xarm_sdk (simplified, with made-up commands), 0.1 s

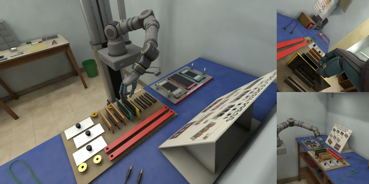R 539 -220 891, 1 -26 -97, 1 -97 26, 12, tips 13 27 105, 20 52 105, 5 51 105. Base. Camera 945 -419 1288, -64 41 -64, 60 80 -9
arm.set_servo_cartesian([539.0, -219.8, 891.1, 165.1, -0.2, 0.9])
arm.set_gripper_position(126)
arm.move_thumb(13.2, 26.9, 104.6)
arm.move_index(19.8, 51.7, 105.5)
arm.move_middle(5.4, 51.3, 105.3)
base.move(0.0, 0.0, 0.0)

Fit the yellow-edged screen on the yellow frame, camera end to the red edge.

arm.set_servo_cartesian([538.7, -219.8, 887.0, 164.8, -0.1, 0.7])
arm.set_gripper_position(128)
arm.move_thumb(13.1, 27.0, 104.6)
arm.move_index(19.8, 51.8, 105.5)
arm.move_middle(5.4, 51.5, 105.4)
base.move(0.0, 0.1, 0.0)
